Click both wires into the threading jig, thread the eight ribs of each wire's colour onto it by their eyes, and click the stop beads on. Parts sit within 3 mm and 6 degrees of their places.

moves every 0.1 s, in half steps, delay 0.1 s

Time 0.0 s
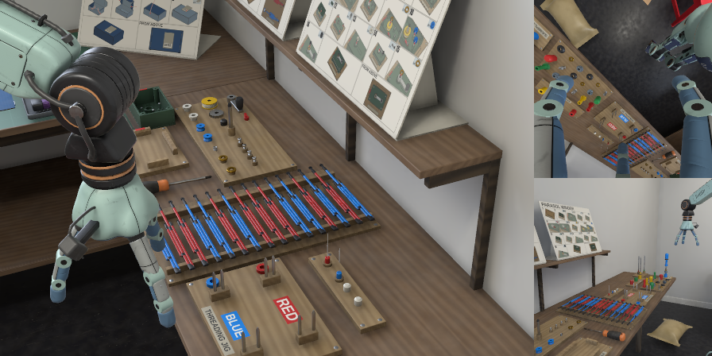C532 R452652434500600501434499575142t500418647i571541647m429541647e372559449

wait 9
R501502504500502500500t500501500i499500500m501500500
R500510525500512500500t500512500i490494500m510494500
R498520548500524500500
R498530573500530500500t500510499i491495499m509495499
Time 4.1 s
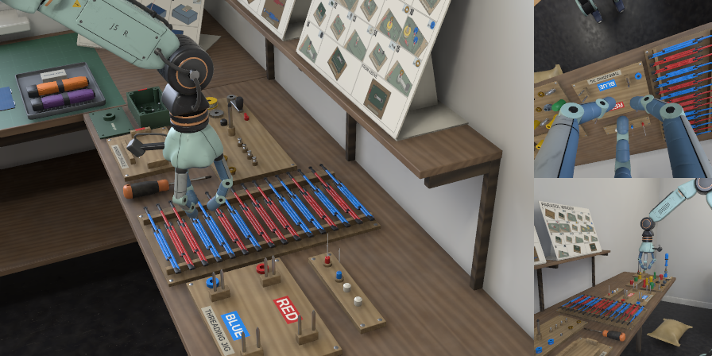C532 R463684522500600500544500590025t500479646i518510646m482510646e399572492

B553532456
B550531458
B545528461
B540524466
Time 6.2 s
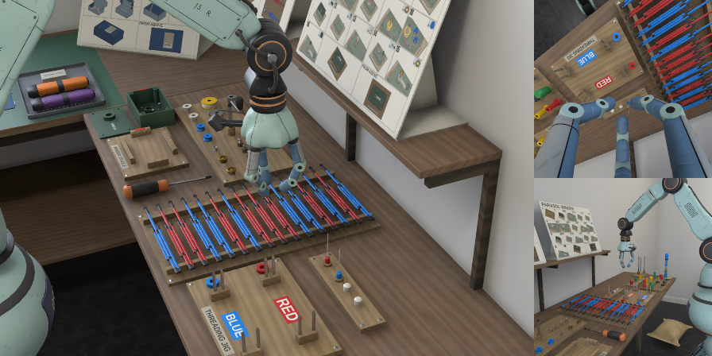C532 R494684537500600500563500578025t500479646i518510646m482510646e424573521

Re488524498
Re486520496
R502498500e486524496
Re486526496
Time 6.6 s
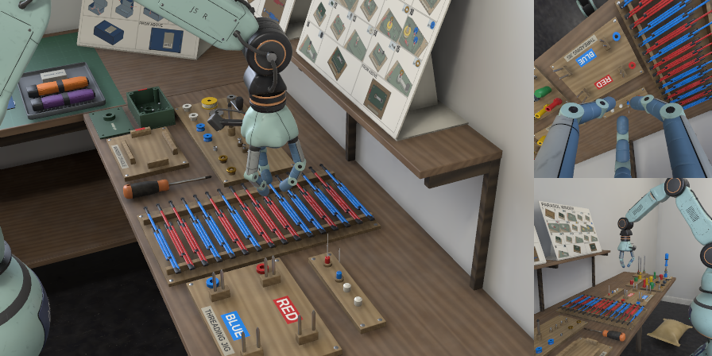C532 R494684537500600500563500578025t500479646i518510646m482510646e421577520

Re484528496
Re484530496
Re486532496
Re486532496
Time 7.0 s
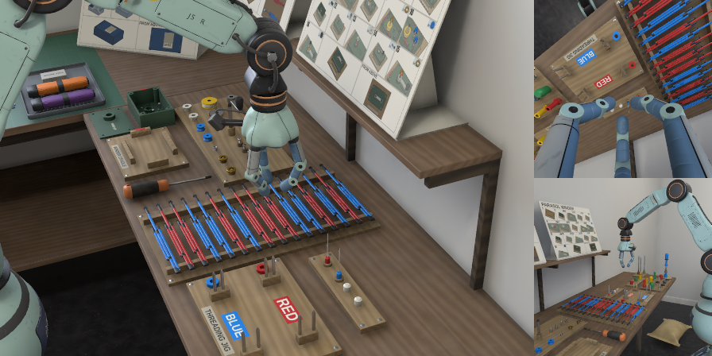C532 R494684537500600500563500578025t500479646i518510646m482510646e418584520

Re486532496
Re486532498
Re488532498
Re488532498
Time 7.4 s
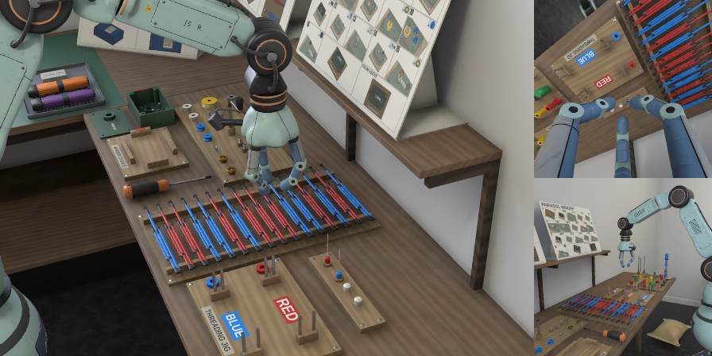C532 R494684537500600500563500578025t500479646i518510646m482510646e415591519

R500500500e490534498
Re490534498
Re490534498
Re492534500
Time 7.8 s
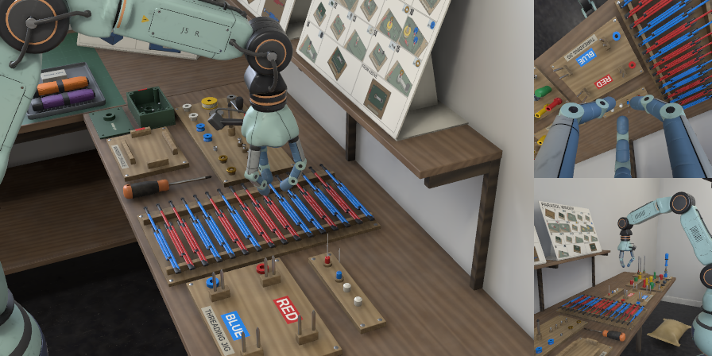C532 R494684537500600500563500578025t500479646i518510646m482510646e412598519

Re492534500
Re494536500
Re494538500
Re494538500
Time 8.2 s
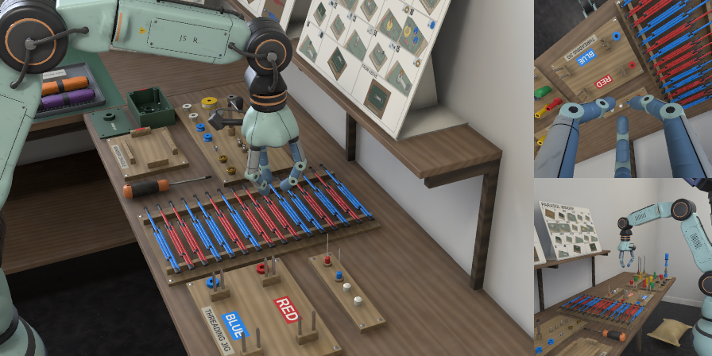C532 R494684537500600500563500578025t500479646i518510646m482510646e410605519

Re496540500
Re496540502
Re496540502
R500502500e498542502
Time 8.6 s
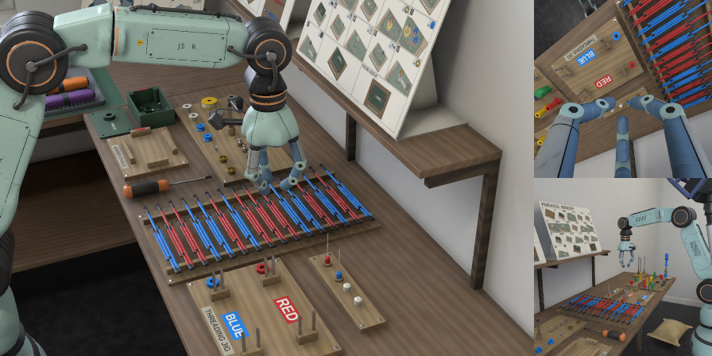C532 R494684537500600500563500578025t500479646i518510646m482510646e409614519

Re500542502
Re500540502
Re502532502
Re502526502
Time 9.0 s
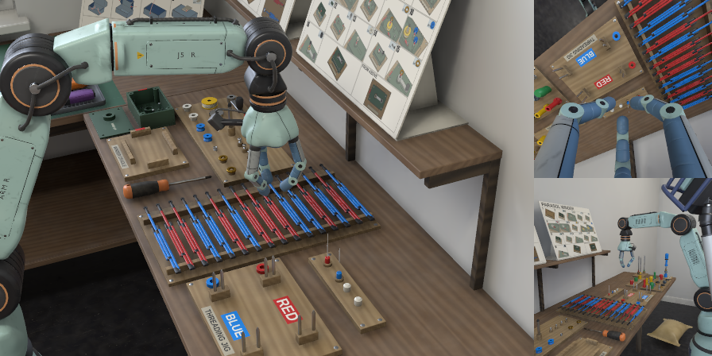C532 R494684537500600500562500578025t500479646i518510646m482510646e409623519

R502502500e502520502
Re502518502
Re502514502
Re502512502
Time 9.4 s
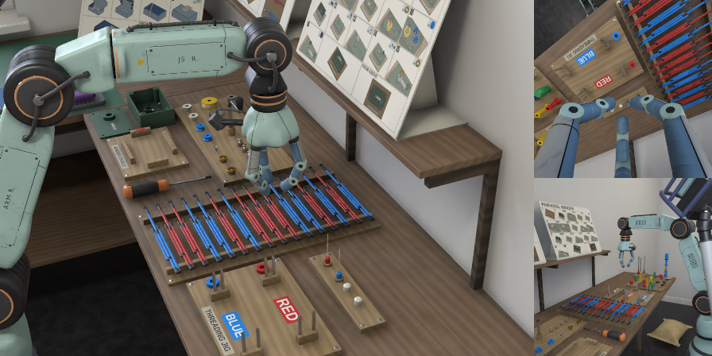C532 R494684537500600500562500578025t500479646i518510646m482510646e409627519

hold
hold
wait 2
E503506
E514524
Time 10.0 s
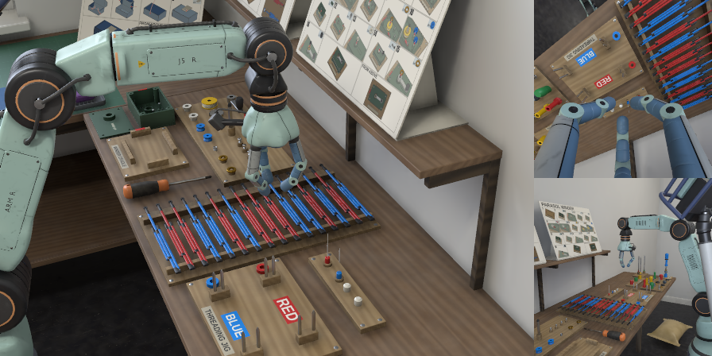C532 R494684537500600500562500578025t500479646i518510646m482510646e409629519

E525544
E530552
E523541
hold
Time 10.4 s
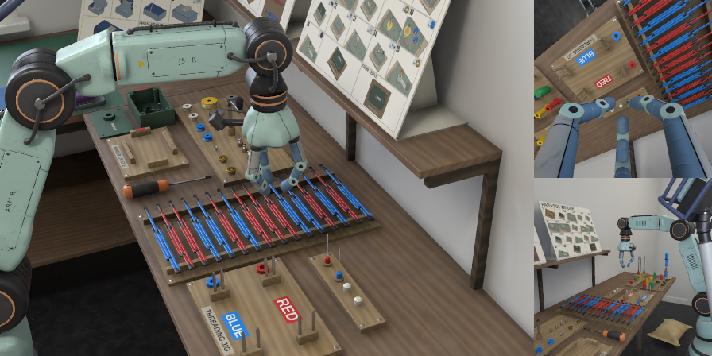C532 R494684537500600500562500578025t500479646i518510646m482510646e409629519

hold
hold
hold
hold
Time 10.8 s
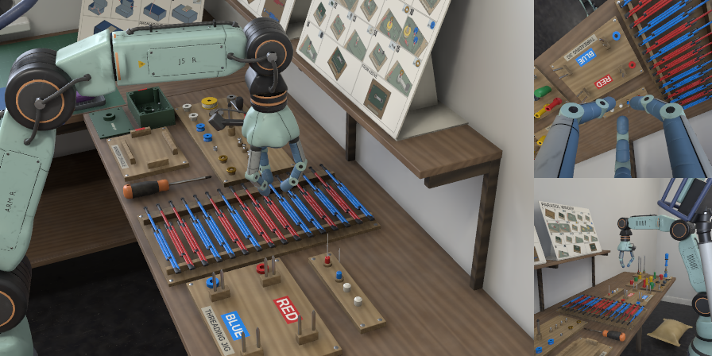C532 R494684537500600500562500578025t500479646i518510646m482510646e409629519

hold
R517520510
R538540520
R557556529
R569566532500498500500
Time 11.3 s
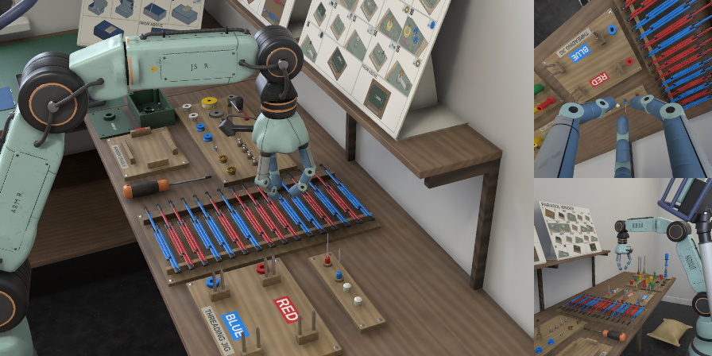C532 R498688539500600500563500578025t500479646i518510646m482510646e413631520

R571572534
R569574534
R555574526
R536570518500498498500
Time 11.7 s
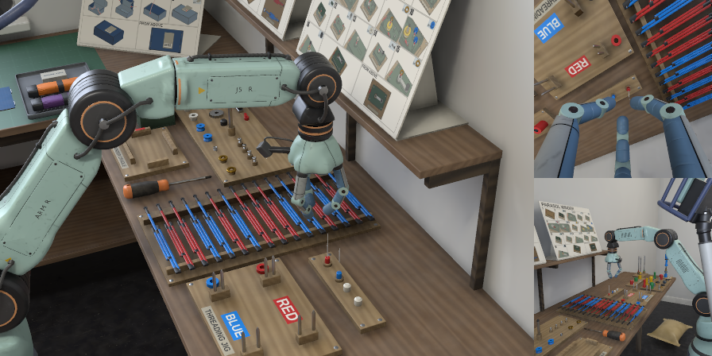C532 R513703546499600500562501579025t500479646i518510646m482510646e429641525

R519554510
R508536503
R502518500
R500506500
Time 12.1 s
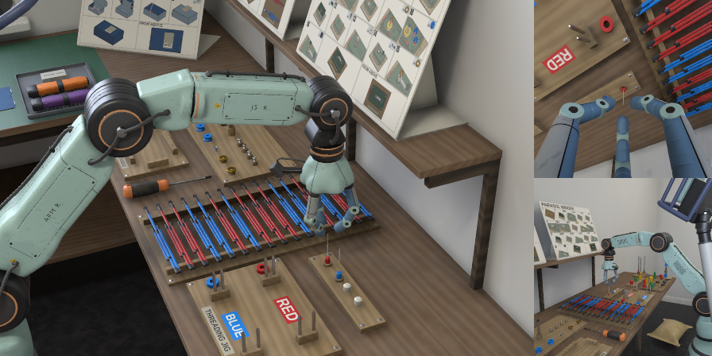C532 R518715549500600500561501579025t500479646i518510646m482510646e435645527

hold
hold
R500520500t500503499i497499499m503499499
R500540500500498500500t500513495i484491492m516491492
R500554500t500504499i494497498m506497498
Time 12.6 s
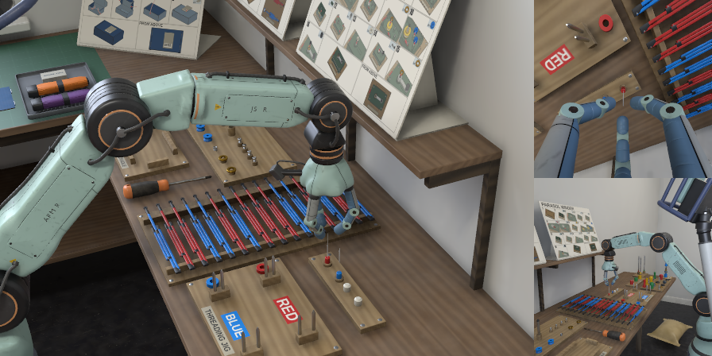C532 R518716549500600500561500579025t500480646i518510646m482510646e435646527

R500556500t500513494i483490490m517490490
R500550500t500499501i501501502m499501502
R500540500t500509496i490495495m510495495
R500530500t500502500i498499500m503499500
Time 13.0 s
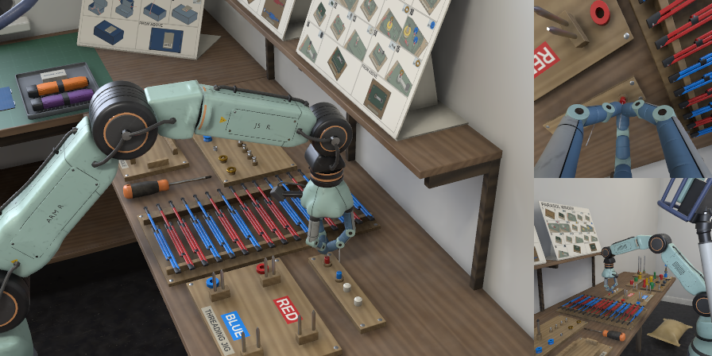C532 R518729549500600500561500580000t500490642i505502640m495503641e437647527

R500520500i499499500m501499500
Rt500499502i503502503m498500502
R500512498t500498501i504503503m496502503
Rt500497501i506504504m494503504
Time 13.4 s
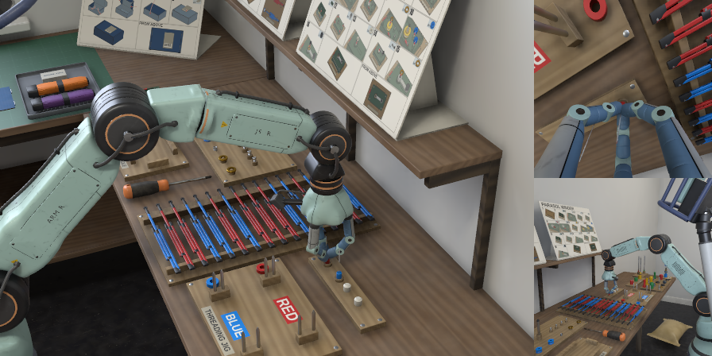C532 R518732549500600500561500580000t500491643i504502640m495503641e437648527

Rt500497501
Rt500497501i507504504m493503504
R500504498t500497502i507504505m492503505
R500498498t500495501i509505505m490504505
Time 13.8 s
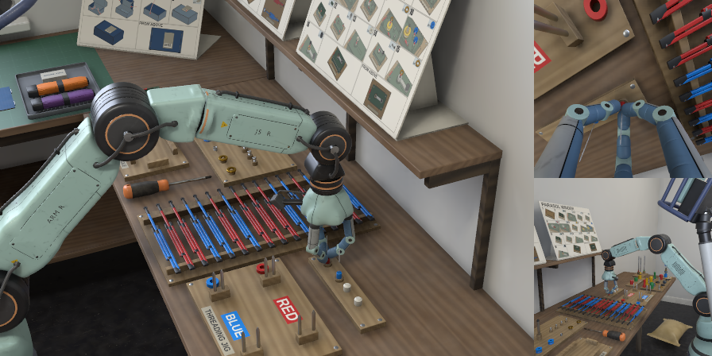C532 R518732549500600500561500580001t500487645i505503641m495504641e437648527

R500492500t500495501i508504503m489505505
R500486500
hold
hold
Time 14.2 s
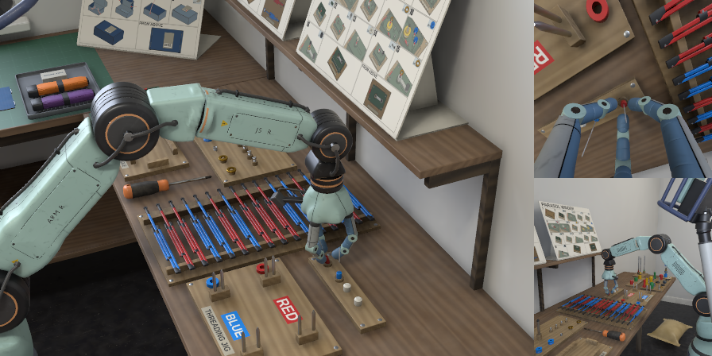C532 R518730549500600500561500580020t500482646i515509646m485509646e437647527

hold
R500506500
R498512500
R498516500
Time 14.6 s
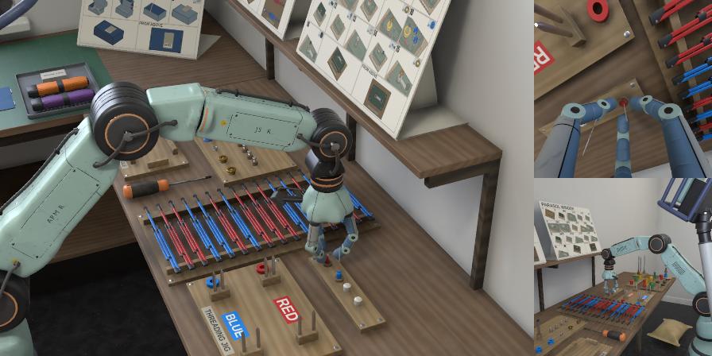C532 R518731549500600500561500580022t500481646i517509647m484509646e437648527

R500514502
R500510502
R500504500
hold
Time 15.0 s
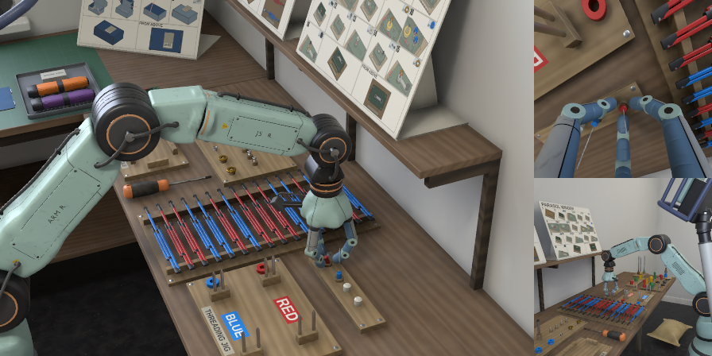C532 R518733549500600500561500580022t500481646i517509647m484509646e437648527

hold
Rt500504500i496498500m504498500
hold
Rt500504500i495498500m504498500
Rt500504500i495498500m504497500
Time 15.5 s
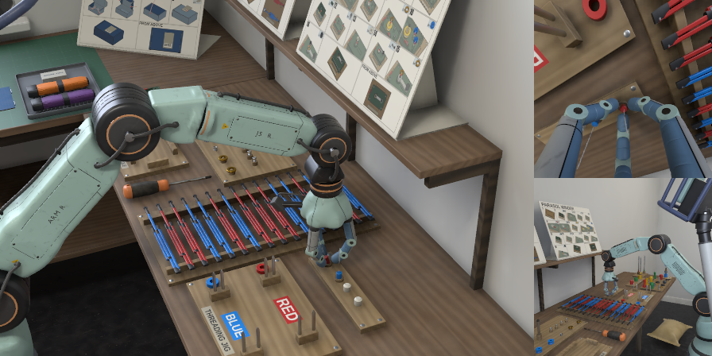C532 R518733549500600500561500580016t500484646i514508647m486508646e437648527

Rt500504500i495497500m504497500
Rt500504500i495497500m504497500
Rt500505500i497498500m502499500
Rt500502498i496497497m504498497
